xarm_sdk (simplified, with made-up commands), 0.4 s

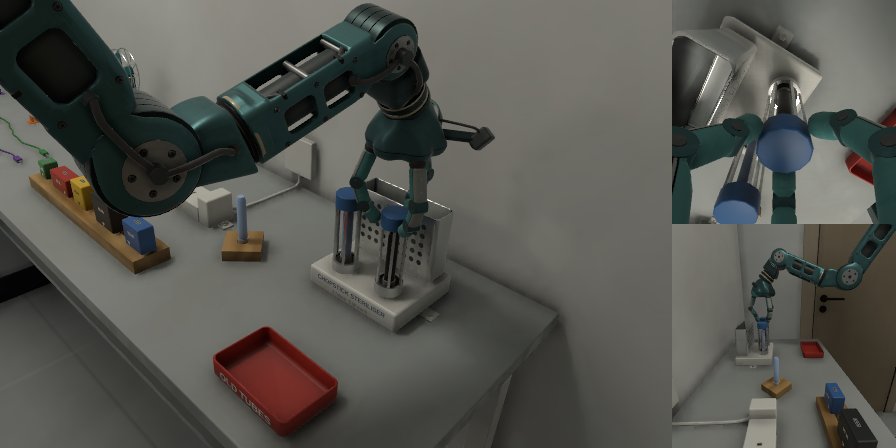R 486 274 1001, 0 0 -100, -72 -70 0, 39, tips 0 -27 153, 25 14 153, -24 14 153. Base. Camera 355 -341 1352, 7 86 -51, 100 -6 4
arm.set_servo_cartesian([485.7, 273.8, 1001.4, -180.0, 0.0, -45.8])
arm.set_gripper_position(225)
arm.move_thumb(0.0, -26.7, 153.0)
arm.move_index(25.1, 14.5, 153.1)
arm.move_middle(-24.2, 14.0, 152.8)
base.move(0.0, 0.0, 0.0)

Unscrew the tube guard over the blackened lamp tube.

arm.set_servo_cartesian([485.2, 273.8, 1001.3, -180.2, 0.0, -14.2])
arm.set_gripper_position(110)
arm.move_thumb(0.0, 0.8, 139.4)
arm.move_index(-7.0, -3.9, 133.0)
arm.move_middle(7.1, -4.3, 132.9)
base.move(0.2, 0.0, 0.0)
